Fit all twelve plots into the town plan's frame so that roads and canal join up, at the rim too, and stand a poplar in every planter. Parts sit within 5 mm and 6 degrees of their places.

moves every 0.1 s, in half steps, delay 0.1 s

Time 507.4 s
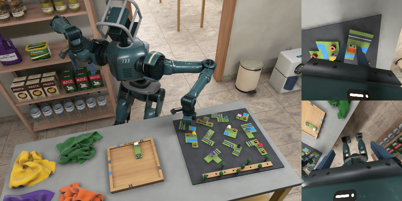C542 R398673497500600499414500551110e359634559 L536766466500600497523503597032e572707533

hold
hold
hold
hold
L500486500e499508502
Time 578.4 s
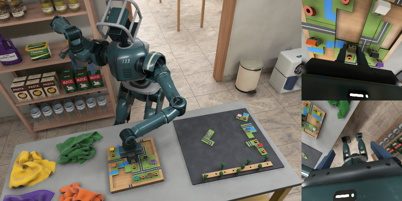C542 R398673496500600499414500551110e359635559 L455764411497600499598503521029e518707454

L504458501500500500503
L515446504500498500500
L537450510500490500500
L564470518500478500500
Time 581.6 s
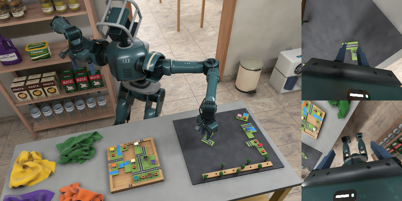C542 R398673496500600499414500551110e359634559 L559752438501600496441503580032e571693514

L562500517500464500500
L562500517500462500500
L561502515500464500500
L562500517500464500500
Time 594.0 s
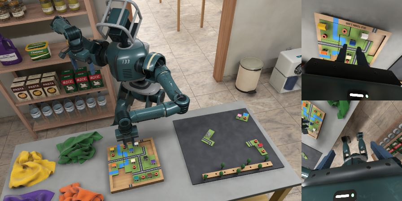C542 R396673497500600499415500552110e358635560 L448751427497600499598503520029e519704454

B518482472
B514486477
hold
hold
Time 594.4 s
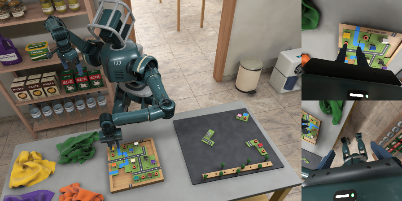C542 R382673499501600499418501558110e349635564 L430751426498600499599502514029e503704448

hold
hold
hold
hold
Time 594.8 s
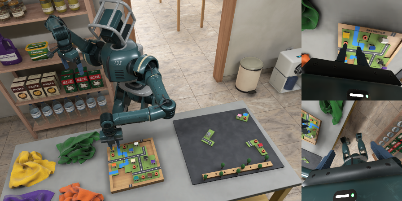C542 R383673499500600499418501557110e350635564 L432751426498600499599503514029e504704448

hold
hold
L502500501500500500503
L516500502
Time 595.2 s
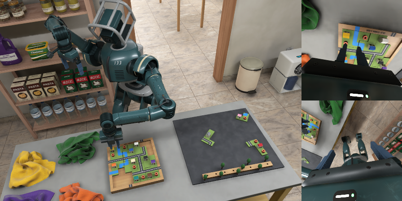C542 R383673499500600499418500557110e350635564 L432751426498600499599503514032e504704448

L534500505
L553500509500496500500
L566500512500492500500
L581500515500488500500
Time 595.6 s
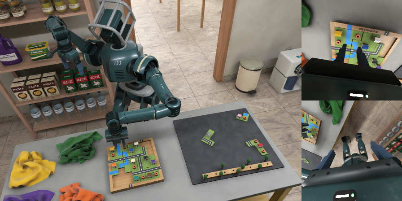C542 R383673499500600499418501557110e350635564 L440751427498600498599503516032e511704450

L594500518501484498500
L603500519503482500500
L606500519502482501500
L603500519500482500500
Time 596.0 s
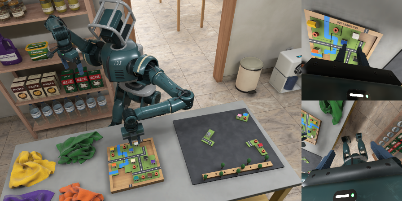C542 R383673499500600499418501557110e350635564 L461751431498600499596503528032e529702460

L603500519501480498500
L606500519501480498500
L604502518501482498500
L603502519500482500500
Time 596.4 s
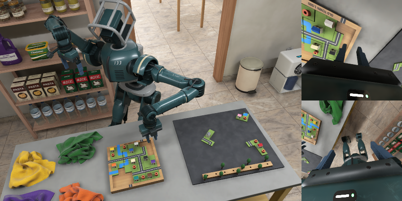C542 R383673499500600499418501557110e350635564 L488751436499600498590502543032e548697482

L603500519500480500500e546484589
L603500519501480498500e535486583
L604500518501480498500e528486580
L604500518500480500500e522490578
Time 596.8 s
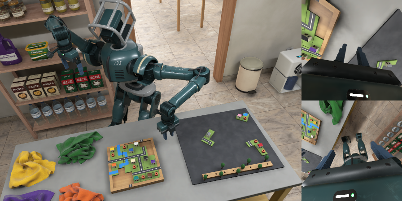C542 R383673499500600499418501557110e350635564 L508751439499600498584502555032e555694496

L604500518500480500500
L604502518500482500500
L602502516501482498500
L602500516501480498500
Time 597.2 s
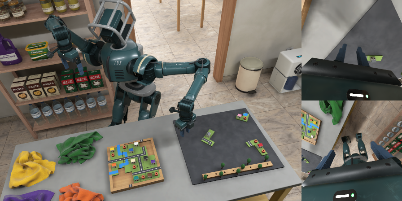C542 R383673499500600499418501557110e350635564 L534751444500600498574502568032e559691516

L600500517498482499500e502500544
L595502516498484499500e501502536
L585504513500486500500e500502523
L569514511501488498500e500504513
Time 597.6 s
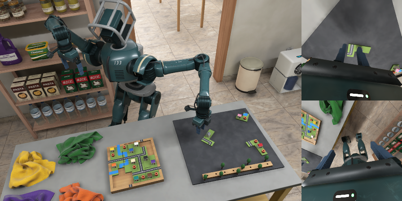C542 R383673499500600499418501557110e350635564 L555752447500600497565502576032e559691523

L553526509
L532532507498496499500
L516532502
L506520499
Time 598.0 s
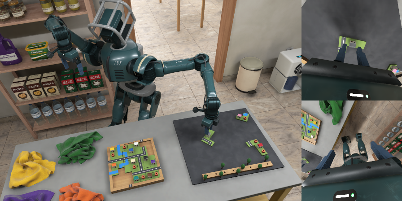C542 R383673499500600499418501557110e350635564 L563757449501600497562502579032e559692525

hold
hold
L499510502
L499520504502502501500
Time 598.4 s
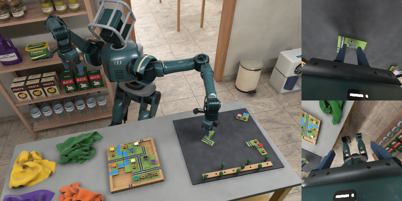C542 R383673499500600499418501557110e350635564 L563759449501600497562502579032e559692524

L499526502
L500526500500500500500
L500522500
L500516500
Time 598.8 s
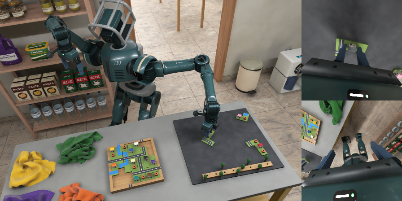C542 R383673499500600499418500557110e350635564 L563765449501600498562501578032e559693523

hold
L500502500
L500500500500500500468
hold
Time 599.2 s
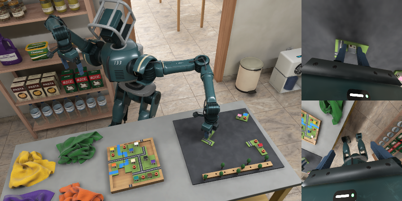C542 R383673499500600499418500557110e350635564 L563766449501600498562501578032e559693523

hold
hold
hold
hold
L500484500e500506503
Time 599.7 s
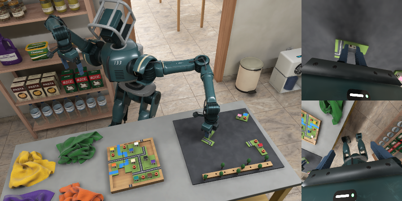C542 R383673499500600499418500557110e350635564 L563766449501600498562501578021e559693523

L500468500
L498450499
L492440494500496500500
L470440483500486500500
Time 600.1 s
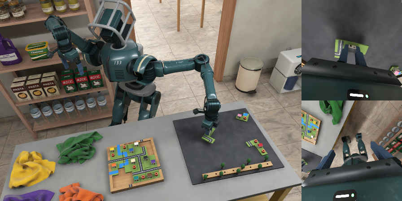C542 R383673499500600499418500557110e350635564 L563756449501600497561502579021e559691524

L450450473500476500500
L441470466501470498500
L441488466501466498500e499502462
L441498466500464500500e498510459
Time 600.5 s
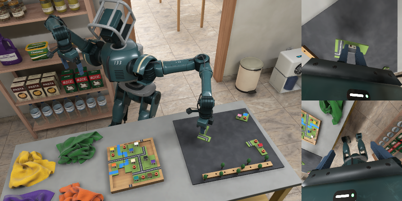C542 R383673499500600499418500557110e350635564 L552749443501600498546501589021e559689520

L442500467498462499500
L442500467498462499500
L442500467498464499500
L442500467500464500500
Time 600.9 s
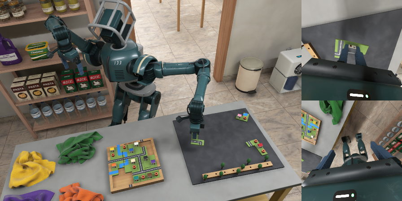C542 R383673499500600499418500557110e350635564 L538749435502600497516502599021e558690508

L442500467499462502500
L442500467497462500500
L442500467498464499500
L442498467500464500500
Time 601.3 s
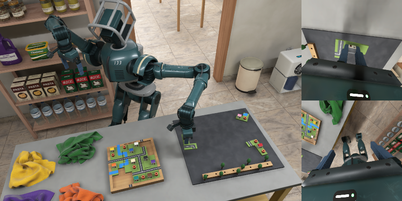C542 R383673499500600499418500557110e350635564 L525749427501600497488503599021e555692497

L442500467500462500500
L441500469498462499500
L442498467498464499500
L442498467498464499500
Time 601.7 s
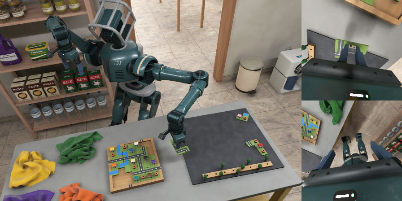C542 R383673499500600499418500557110e350635564 L513749421501600498464503593021e552694488

L441500466500462500500
L442500467500462500500
L442500467497464500500
L442500467497464500500
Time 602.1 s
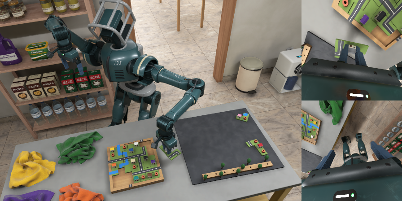C542 R383673499500600499418500557110e350635564 L500749414501600498439502579021e545698476

L441498466498464499500
L441498466498462499500
L442500467499462502500
L439500467499464502500e454508461
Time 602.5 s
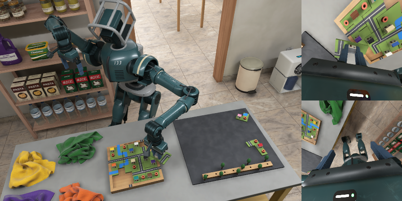C542 R383673499500600499418500557110e350635564 L487749406501600498419502559021e535702466

L439498467497464500500e450502460
L441498466497464500500
L442500467499464502500
L442500467499464502500
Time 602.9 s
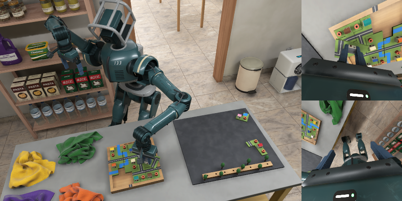C542 R383673499500600499418500557110e350635564 L472749398499600498405500531021e521704455

L442498467499464502500
L441498466499462502500
L441498466497464500500
L441500469498466499500
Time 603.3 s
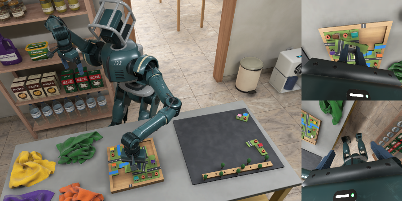C542 R383673499500600499418500557110e350635564 L460749391499600498400499504021e507704449

L443502470500466500500
L444506468499472502500
L447514468499478502500
L460528477499486502500
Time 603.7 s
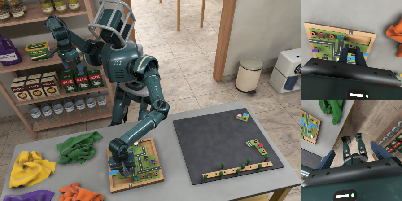C542 R383673499500600499418500557110e350635564 L449750385498600499401498484021e496704446

L477540488497494500500
L492540494
L498530499
L502514501
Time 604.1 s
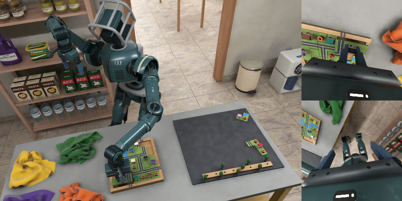C542 R383673499500600499418500557110e350635564 L444758382498600498402498479021e488707445

L502504501
hold
hold
L500506500502500501500
L500514500
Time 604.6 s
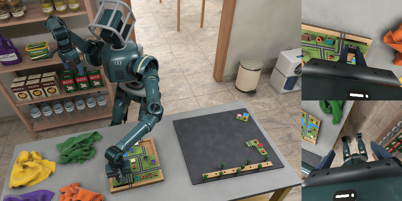C542 R383673499500600499418500557110e350635564 L444759383498600498402497479021e488708445

L500516500
L500512500
L500510500
L500510500
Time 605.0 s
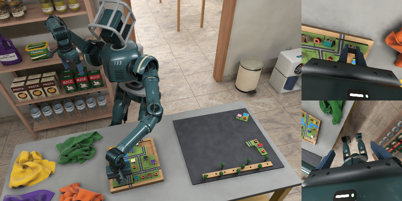C542 R383673499500600499418500557110e350635564 L444762383497600499402497479021e488709445

L500510500
L498508499500498500500
L498506499
L500506500
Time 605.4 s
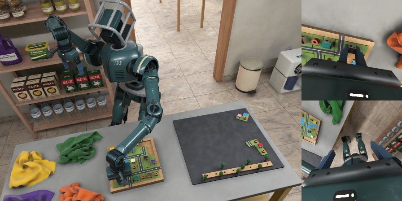C542 R383673499500600499418500557110e350635564 L444764382498600499402497478021e487710446

hold
hold
L500500500500500500510
L500500500500500500508
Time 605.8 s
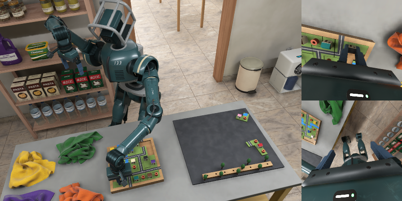C542 R383673499500600499418500557110e350635564 L444765382498600499402497478022e487710446

hold
hold
L500498500
L500484500
L502466501
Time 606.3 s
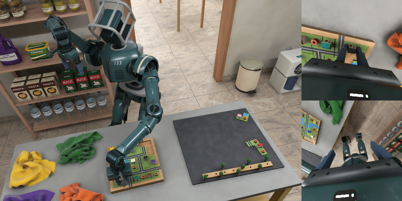C542 R383673499500600499418500557110e350635564 L444764382498600499402497478029e487710446

L508450506
L524444515
L553458529501496498500
L579480544503492500500
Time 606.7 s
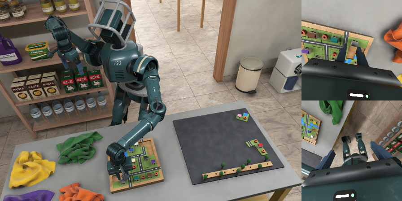C542 R383673499500600499418501557110e350635564 L450753386498600498403498477029e496706446

L591496552502488501500
L594500555502486501500
L595502556503486500500
L597502557501486498500
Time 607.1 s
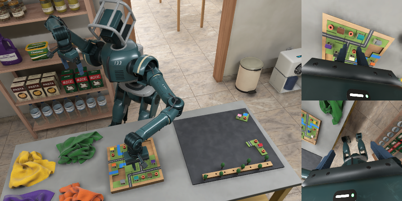C542 R383673499500600499418501557110e350635564 L470752397498600498405497468029e520706455

L595502556501484498500
L595502556503484500500
L595502556503484500500
L595502556502484501500
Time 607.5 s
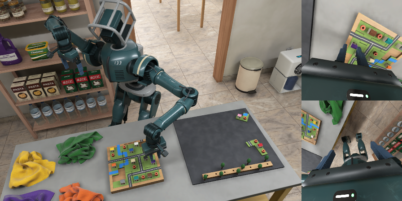C542 R383673499500600499418501557110e350635564 L489752408499600498409498459029e534703465

L595502556502486501500
L594502555503486500500
L594500555501486498500
L594500555500484500500e541470585
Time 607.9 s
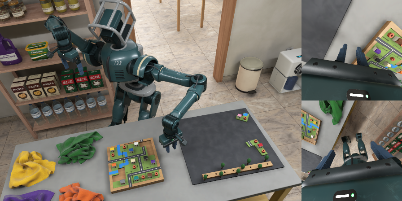C542 R383673499500600499418501557110e350635564 L512752422499600498415498448029e551693487

L593500556502484501500e534476585
L594500555502486501500e526480579
L594500555501486498500e520480580
L592502554501484498500e514480575
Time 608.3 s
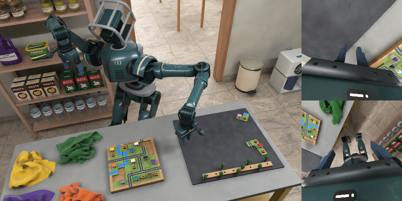C542 R383673499500600499418501557110e350635564 L530752432499600498421498439029e556689501

L594502555500484500500e510482574
L593500552500486500500e506486569
L592500554500486500500e503494562
L592500554500484500500e500494560
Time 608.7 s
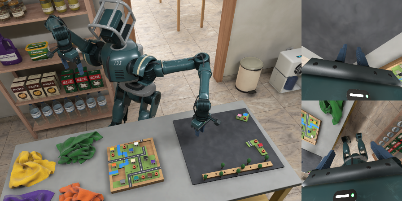C542 R383673499500600499418500557110e350635564 L554752446500600498429498430029e559686521

L594500555501484498500e498494553
L595500553501486498500e497500548
L593500552500486500500e497502538
L593502552500484500500e497504530
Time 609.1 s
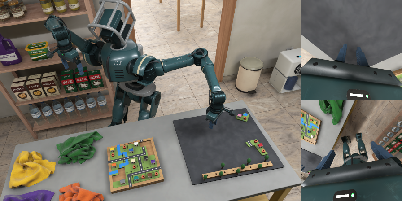C542 R383673499500600499418501557110e350635564 L572752456500600498436499423029e558685529

L593500552501484498500e497506528
L593500552501486498500
L592500551498486499500
L591500552498486499500
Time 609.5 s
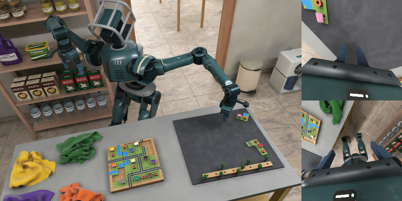C542 R383673499500600499418501557110e350635564 L593752468501600498446499416029e558686534

L586500549501488498500
L578502543501490498500
L565512533e504520485
L550522527501496498500e504526485
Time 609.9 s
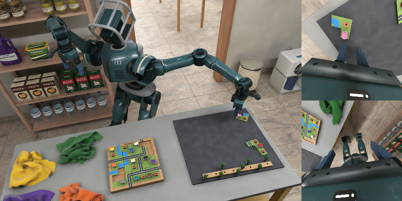C542 R383673499500600499418501557110e350635564 L613753480501600498453499412029e558690533

L531528515
L516530509
L506520502498500499500
hold
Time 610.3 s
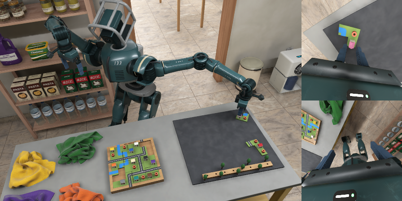C542 R383673499500600499418501557110e350636564 L617759482502600498454499411029e559694531

L500500500
hold
Re496490499 L500502500
L500510500
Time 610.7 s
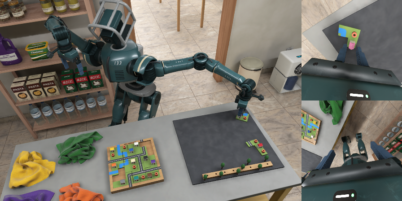C542 R383673499500600499418500557110e350636564 L617759483502600498454499411029e559694531

L500518500500502500500
L501526498
L501526498
L500522500
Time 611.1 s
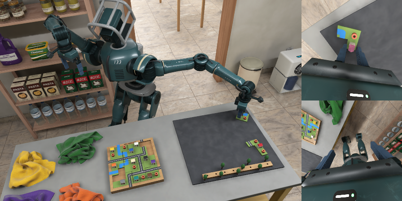C542 R383673499500600499418500557110e349634564 L617763482502600498454499411029e559695530

L500514500
L500508500
hold
hold
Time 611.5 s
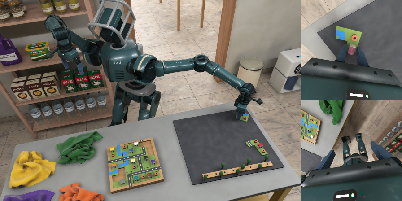C542 R383673499500600499418501557110e349634564 L617766482502600498454499411029e559697530

L500498500500500500471
hold
hold
hold
hold
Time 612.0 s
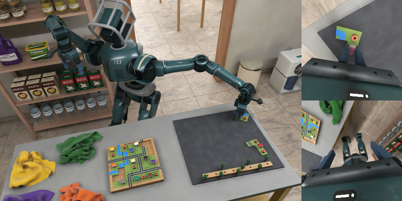C542 R383673499500600499418500557110e349634564 L617766482502600498454499411018e559696530

hold
L500486500
L500468500
L498450499
L491440496
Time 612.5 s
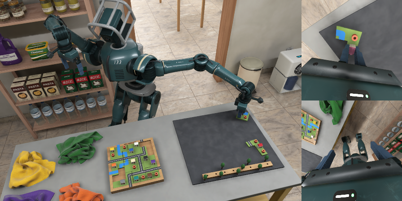C542 R383673499500600499418500557110e349634564 L617761482502600498454499411017e559693530

L466442485500498500500
L441450471500496500500e493468527
L419470462500492500500
L409490458502490501500
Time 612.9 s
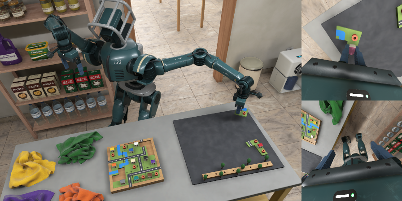C542 R383673499500600499418500557110e349634564 L610750479502600498455499411017e558687534

L405500454500490503500
L406502452499490502500
L406500452500488500500e500490490
L405500454502488501500e501492486
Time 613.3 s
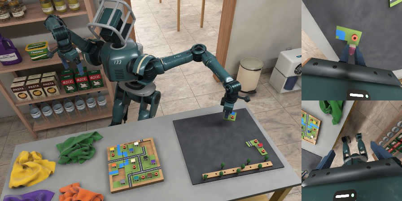C542 R383673499500600499418500557110e349634564 L587749467502600498463499407017e557681535

L406500452502488501500e501490478
L407500454500488500500e501490471
L406500452499488502500e502494467
L406500452499490502500e503496460
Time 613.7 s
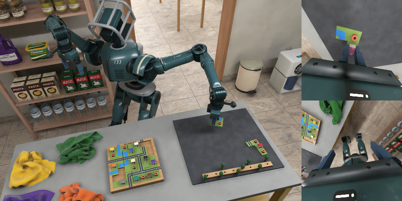C542 R383673499500600499418500557110e349634564 L569749458502600499470499405017e557680531

L407500454500490500500e501498451
L407498454500488500500e501502446
L406498452500488500500e500506440
L407500454500488500500e497510433
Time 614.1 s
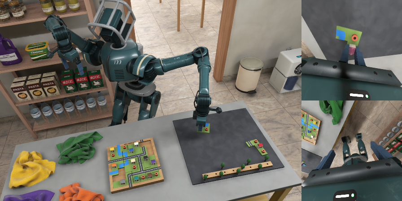C542 R383673499500600499418500557110e349634564 L548749447501600498478498402017e557679521

L406500452500488500500e495516429
L407500451500490500500
L409500452500490500500
L406500452499488502500
